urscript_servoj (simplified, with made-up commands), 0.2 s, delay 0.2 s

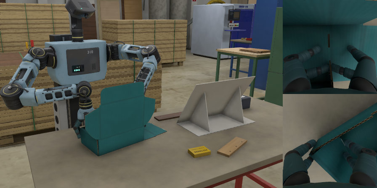R joints 50 43 -67 116 63 -95 6, 398 -131 852, 1 4 -100, 51 86 4, 68, tips 19 -41 129, 19 43 129, -19 43 129, -19 -43 129. L joints 94 17 -124 82 108 -67 -34, 444 93 810, -20 6 -98, 2 100 6, 64, tips 19 50 131, 19 -30 124, -19 -6 104, -19 8 106. Torso joints 692. Base. Camera 1470 -635 1388, -76 58 -28, 61 79 0
right: servoj([0.8810, 0.7494, -1.1660, 2.0174, 1.0930, -1.6501, 0.1051])
right: rq_move(100)
right: set_thumb([0.019, -0.041, 0.129])
right: set_index([0.019, 0.043, 0.129])
right: set_middle([-0.019, 0.043, 0.129])
right: set_ring([-0.019, -0.043, 0.129])
left: servoj([1.6335, 0.3021, -2.1607, 1.4366, 1.8842, -1.1738, -0.5863])
left: rq_move(110)
left: set_thumb([0.019, 0.050, 0.131])
left: set_index([0.019, -0.030, 0.124])
left: set_middle([-0.019, -0.006, 0.104])
left: set_ring([-0.019, 0.008, 0.106])
set_torso([0.692])
set_base([0.000, 0.000, 0.0000])

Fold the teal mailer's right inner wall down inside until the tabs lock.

right: servoj([0.8863, 0.7578, -1.1887, 1.9997, 1.0898, -1.6636, 0.0309])
right: rq_move(97)
right: set_thumb([0.019, -0.042, 0.129])
right: set_index([0.019, 0.042, 0.130])
right: set_middle([-0.019, 0.041, 0.129])
left: servoj([1.6098, 0.3092, -2.1686, 1.4328, 1.8692, -1.1367, -0.5970])
left: rq_move(106)
left: set_thumb([0.018, 0.044, 0.132])
left: set_index([0.019, -0.037, 0.127])
left: set_middle([-0.019, 0.000, 0.102])
left: set_ring([-0.019, 0.001, 0.102])
set_torso([0.691])
set_base([0.000, 0.000, 0.0003])
